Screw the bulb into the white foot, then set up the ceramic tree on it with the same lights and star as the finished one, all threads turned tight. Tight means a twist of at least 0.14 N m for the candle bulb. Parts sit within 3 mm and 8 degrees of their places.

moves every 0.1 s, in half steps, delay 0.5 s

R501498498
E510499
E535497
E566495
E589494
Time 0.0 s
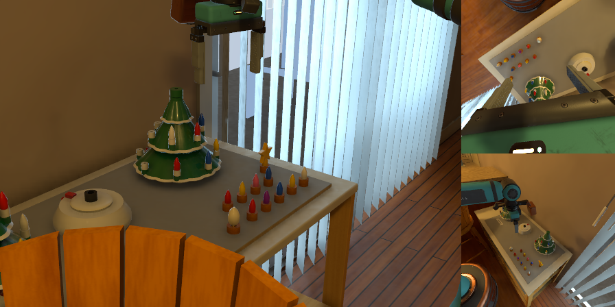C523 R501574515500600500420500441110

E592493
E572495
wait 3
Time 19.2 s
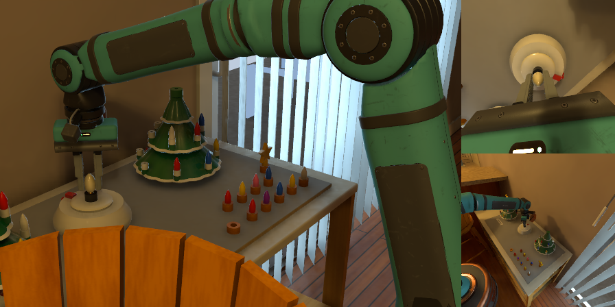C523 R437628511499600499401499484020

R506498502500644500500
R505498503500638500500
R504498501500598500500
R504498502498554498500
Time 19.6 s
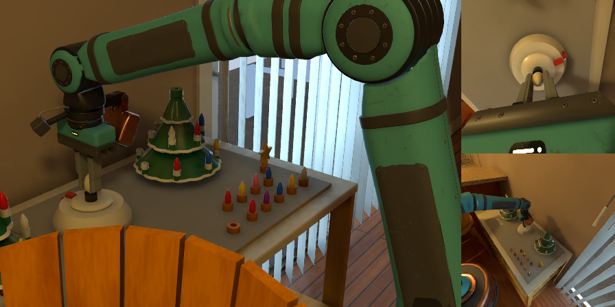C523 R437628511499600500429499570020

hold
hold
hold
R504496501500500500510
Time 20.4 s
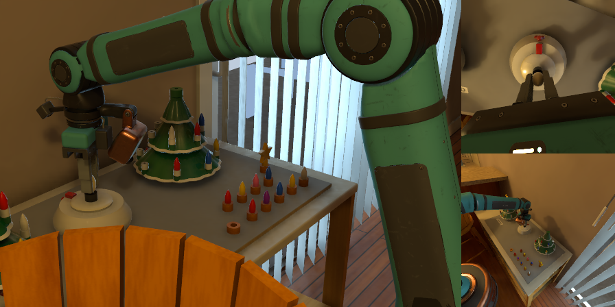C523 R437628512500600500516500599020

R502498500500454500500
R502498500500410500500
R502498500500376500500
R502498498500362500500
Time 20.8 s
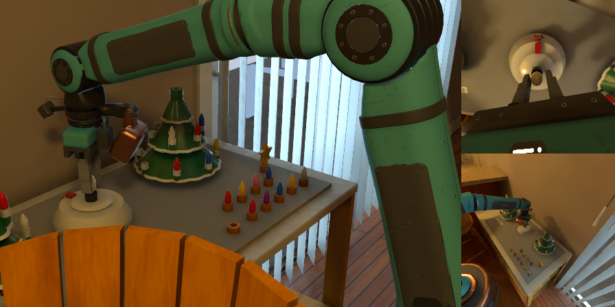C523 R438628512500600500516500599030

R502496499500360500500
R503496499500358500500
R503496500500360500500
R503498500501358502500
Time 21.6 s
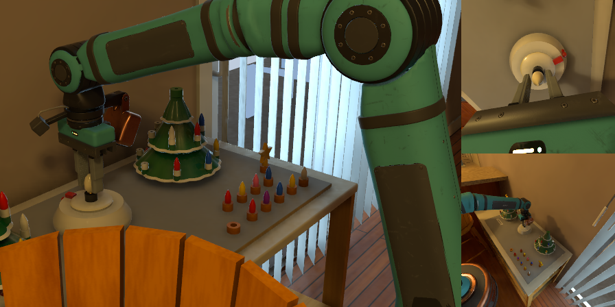C523 R438628512500600500424500566030

R503496499500360500500
R503496499500358500500
R503498500500360500500
R503498500500358500500
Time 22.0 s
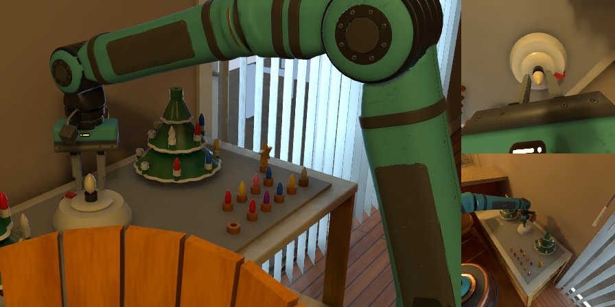C523 R438628512500600500402500479030

R503498501500360500500
R502496500500358500500
R502496500498360500500
R502496498498358500500
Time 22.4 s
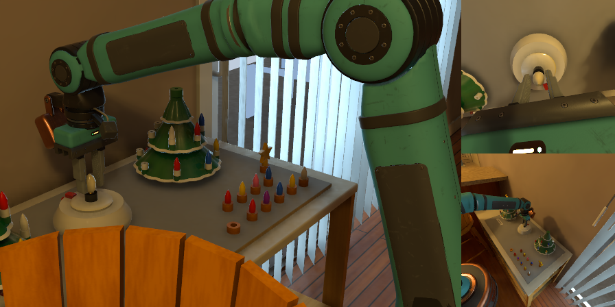C523 R438628512500600500449500414030

R503498499498360499500
R503498499500358500500
R503498500500360500500
R503496501500358500500
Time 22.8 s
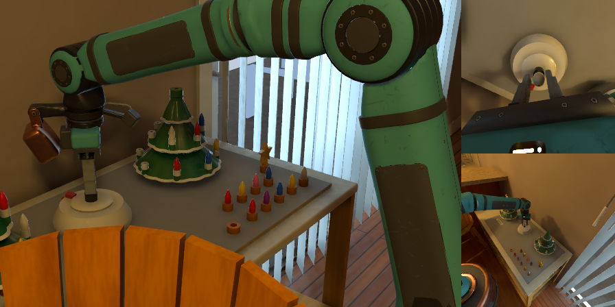C523 R438628512500600501519501402030

R502496499500360500500
R502496500500366500500
R502498500500398500500
R502498501500438500500
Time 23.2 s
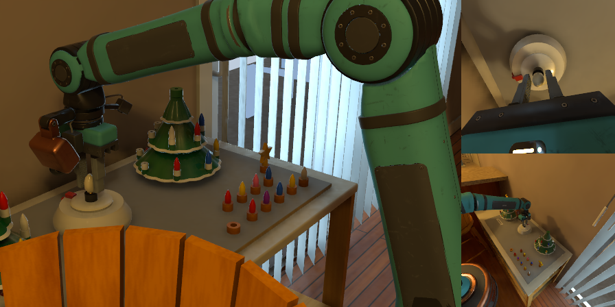C523 R438628512500600500585500447030

R503498499500474500500
hold
hold
R503496499500500500484
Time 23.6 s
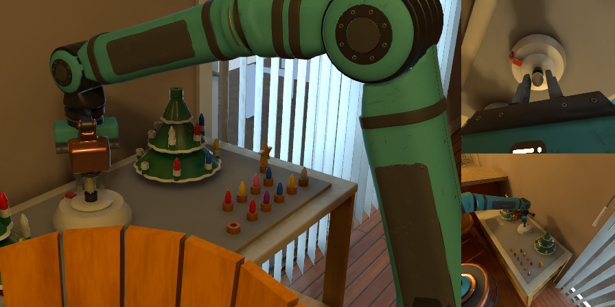C523 R438628512500600500594500534030

hold
hold
hold
R503496502500508500500
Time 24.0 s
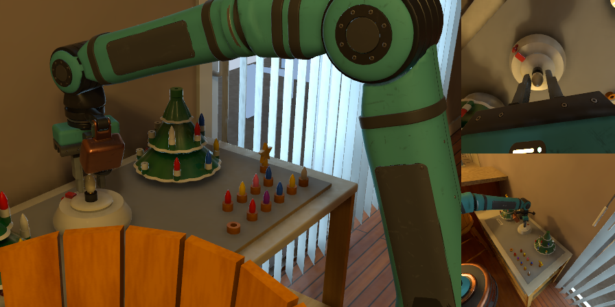C523 R438628512500600500586500551030

R503498502500546500490
R503498502500592500500
R504498502499628502500
R504498501499640502500
R504498501500644502500
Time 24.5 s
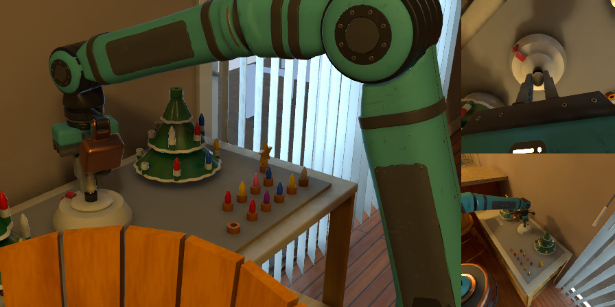C523 R437628511500600500586500551021

R504498502500644500500
R502498501500644500500
R503498501501644502500
R504498502503644500500
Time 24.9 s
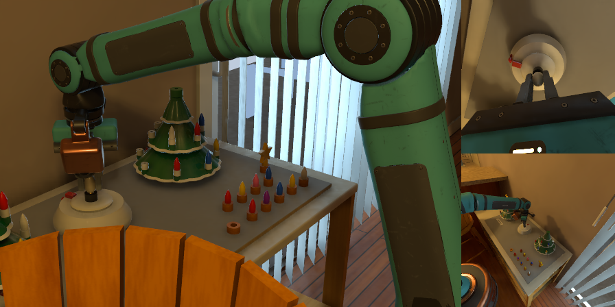C523 R437628511500600500600500503020

R503498502502644501500
R504498502502644501500
R503498503502644501500
R504498502502644500500
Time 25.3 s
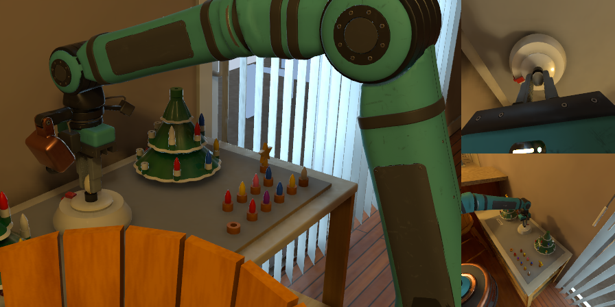C523 R437628511500600499570499428020

R502498502502644500500
R503498503502646499500
R504498502502646499500
R503498503501644499500
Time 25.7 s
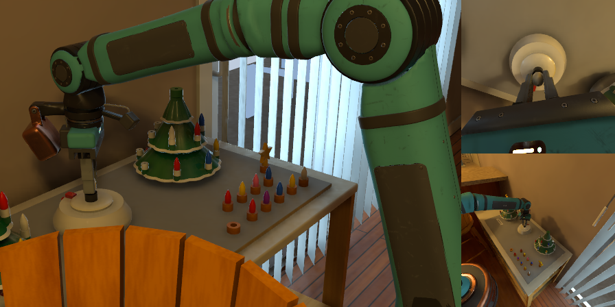C523 R437628511500600499494499400020

R503498502501644498500
R504498501501644498500
R504498503500644498500
R504498502500644498500
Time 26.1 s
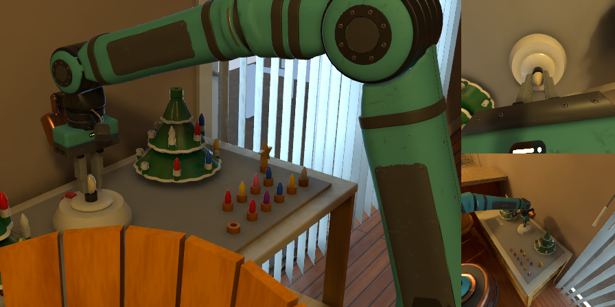C523 R437628511500600499422499437020

R505496503499644498500
R504498503502644499500
R504498502499644498500
R504496501500644500500
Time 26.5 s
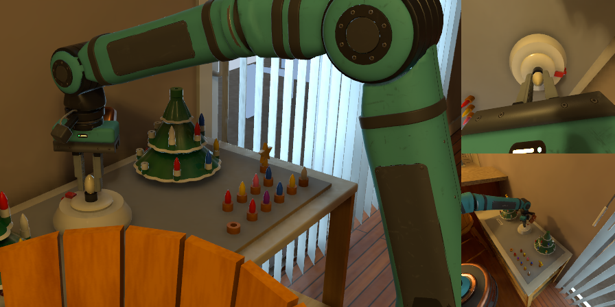C523 R437628511499600500401499515020

R504496502498638499500
R504496501500600500500
R502496502500558500500
hold
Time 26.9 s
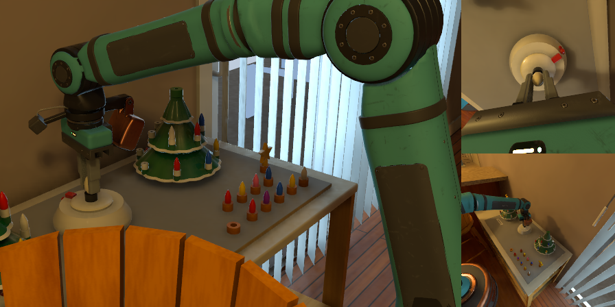C523 R437628511499600500444499583020

hold
hold
R502496500500504500516
hold
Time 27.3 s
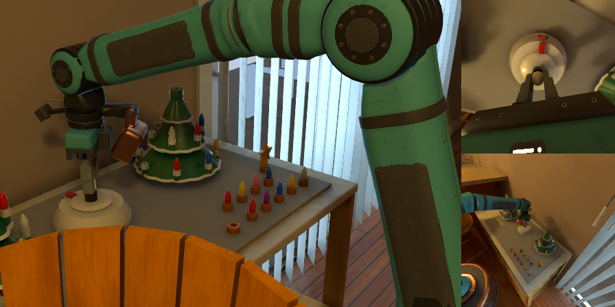C523 R438628512500600500510500599020

hold
R502498500
R502496500
R502484500
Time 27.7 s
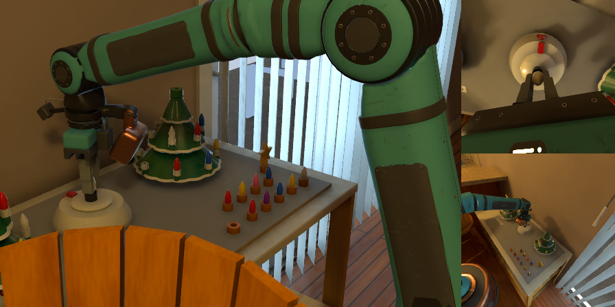C523 R438628512500600500514500599020

R504468499
R507444493
R515426483500498500500
R532416460500494500500
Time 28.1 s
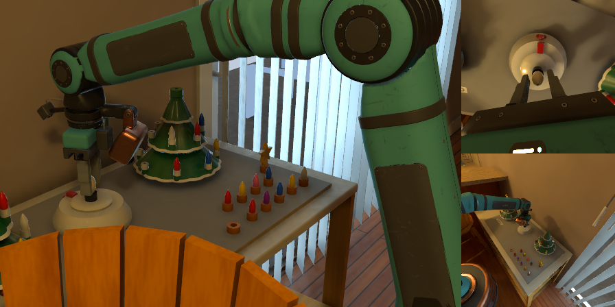C523 R438628512500600500516500599036

R551416437500490500500
R566422417500488500500
R574426409500486500500
R576432406500486500500
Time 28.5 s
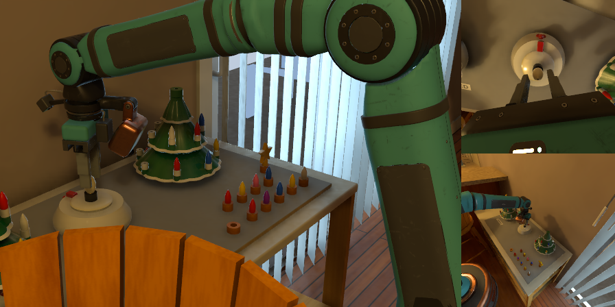C523 R438623511500600500516500599036

R575434404500486500524
R575436404500486500500
R577434404500486500500
R577434405498486500500
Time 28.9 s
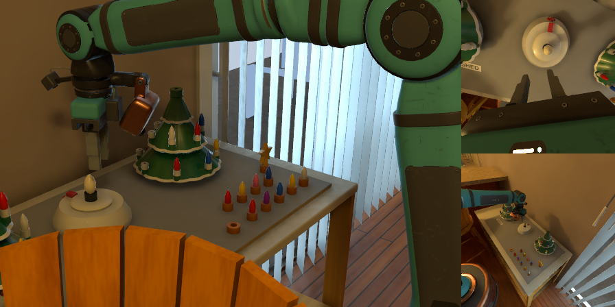C523 R446610501500600500511500599036

R577436405498486500500
R575438408498486500500
R568442414500486500500
R553452432500490500500
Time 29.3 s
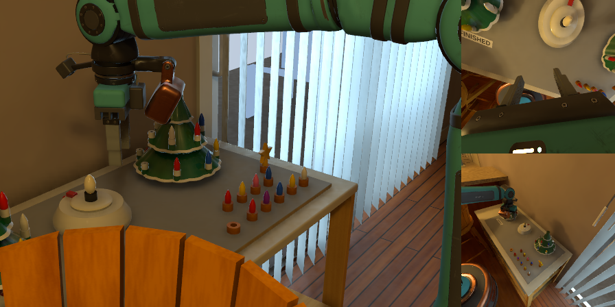C523 R458599485500600501503499600060

R537466452
R520484476498496500500
R511492489
hold
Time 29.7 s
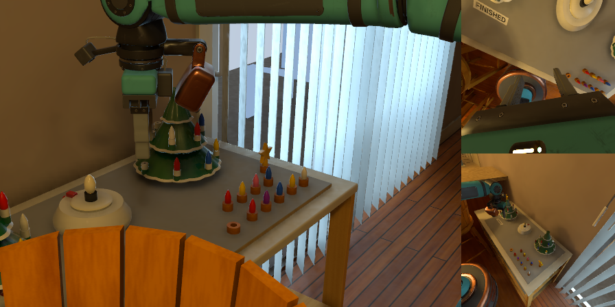C523 R471588469500600500494500600060

R502498498
hold
hold
hold
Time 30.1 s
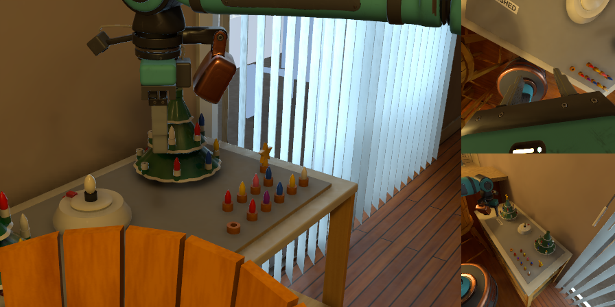C523 R477583461499600500490500600060

hold
R500498498
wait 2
R503498512500498500486
R501500532500494500500
R501502566500486500500
R499504599500478500500
R498504623500472500500
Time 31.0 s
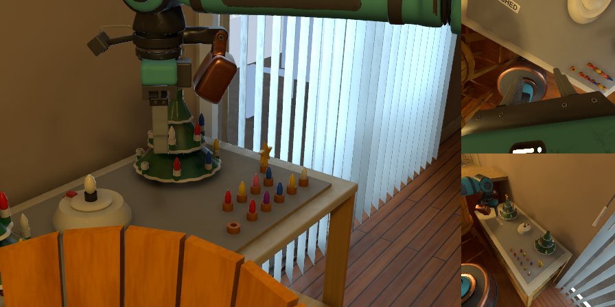C523 R477583461500600500490500599060

R497504635502470500500
R497504638502470500500
R499504640502468501500
R499504640503468499500
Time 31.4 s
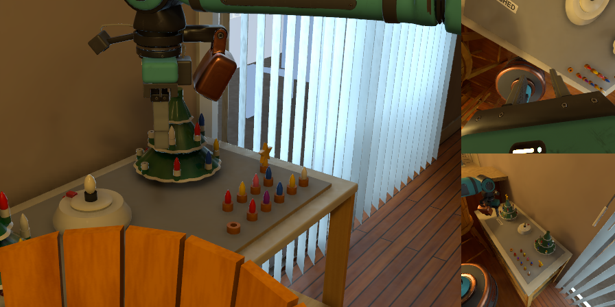C523 R477583464500600500488500599046

R498504642503468499500
R499504643503470499500
R499504643502470501500
R498504641502470501500
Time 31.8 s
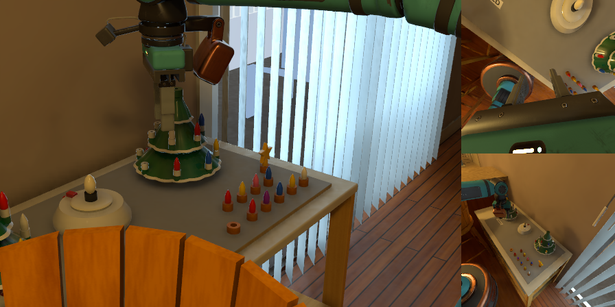C523 R476584484500600499473501596046

R497504640502468501500
R498504639502468501500
R498504641502468501500
R498506641501468498500
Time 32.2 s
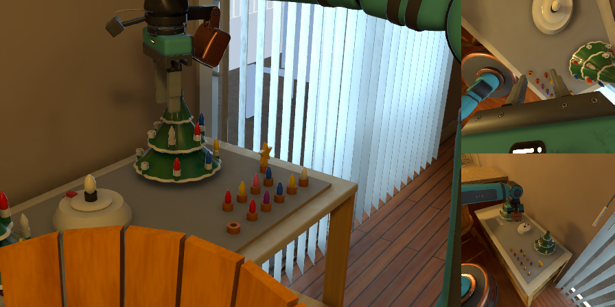C523 R475585511500600500453500588046

R497506641501470498500
R496510634501470499500
R498514623501474501500
R500520594501480502500
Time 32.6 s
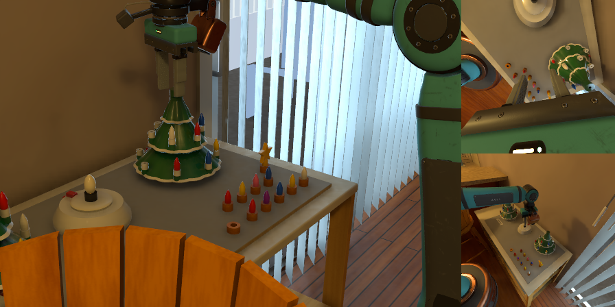C523 R475586532500600500440500580046

R501520558501486502500
R501514527
hold
hold
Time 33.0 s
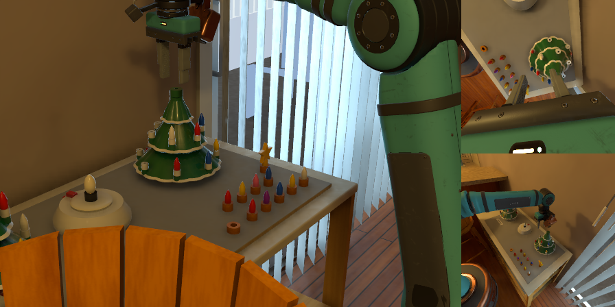C523 R474588559500600500425501566046

hold
hold
hold
R502510499
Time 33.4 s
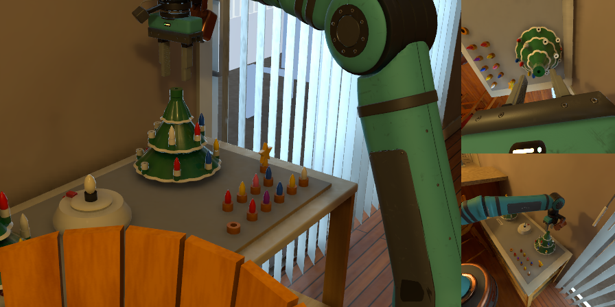C523 R474592572500600500418500558046

R502522499
R502538499
R499544498
R500542497
R499534498
R502518499
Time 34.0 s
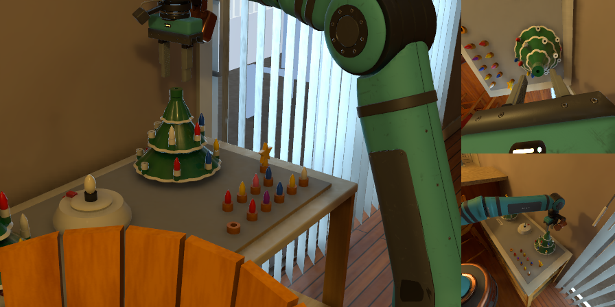C523 R474592572500600500418500558046

R502506499500500500460
R502500499500500500460
R502498499500500500460
R502498499500500500490
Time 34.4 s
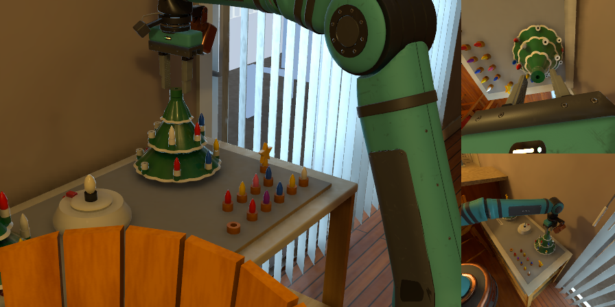C523 R474598572500600500418500558046

R502496499500500500490
R499488498500496500490
R499478498502490499500
R500476497502468499500
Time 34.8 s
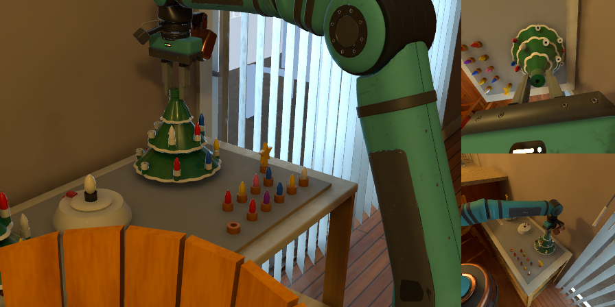C523 R474602572500600500418500558028

R503478498500444500500
R503482498500418500500
R502488499500402500500
R499490498501392502500
R500492498500390502500
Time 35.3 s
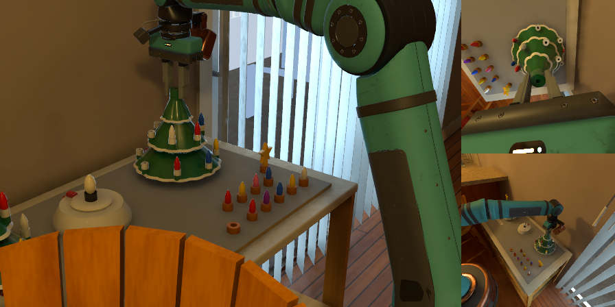C523 R473601572500600500417500556028

R502494498500390502500
R502494498500390500500
R501494496500388500500
R501494498500388500500
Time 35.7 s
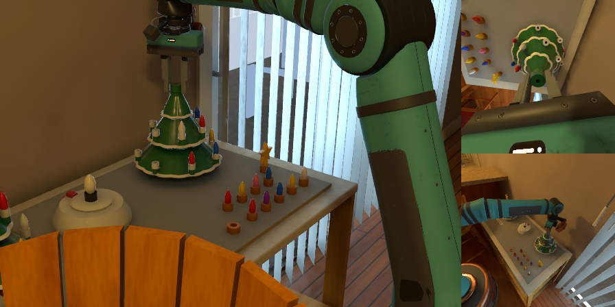C523 R474599572500600500402500519028

R501494498500388500500
R501492499500388500500
R502492499500388500500
R499494498500390500500
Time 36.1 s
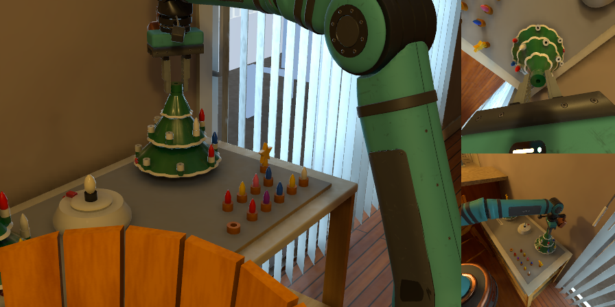C523 R474599572500600500410500456028

R501494498500394500500
R502496498500402500500
R502498498500424500500
R502502498500448500500
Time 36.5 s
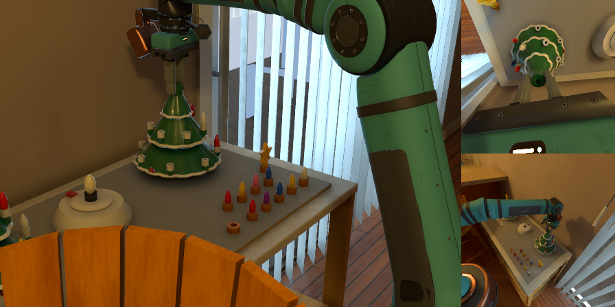C523 R474599572500600500457500410028

R501502498500474500500
R501500498500488500500
hold
hold
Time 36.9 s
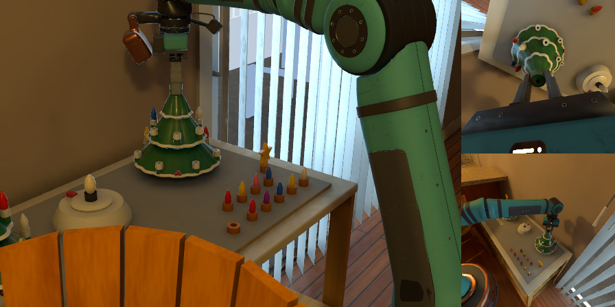C523 R473599572500600500518500402028

hold
R501496498
R501500498
R501504498
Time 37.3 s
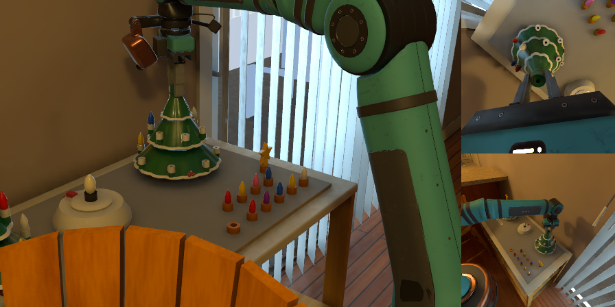C523 R474600572500600500541500409028

R501508498500498500518
R501506498
hold
hold
R501496498
